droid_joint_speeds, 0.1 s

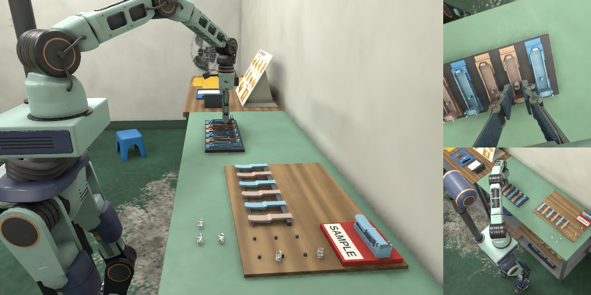R joints -48 65 -2 55 3 61 47, 479 484 60, -1 0 -100, 1 100 0, 21. Torso joints 439. Base. Camera 394 -793 435, 5 93 -38, 100 -5 0

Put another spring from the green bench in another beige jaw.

[0.16, -0.58, 0.01, 1.00, -0.01, -0.42, -0.18, 0.84, 0.000, 0.000, 0.000, 0.00]
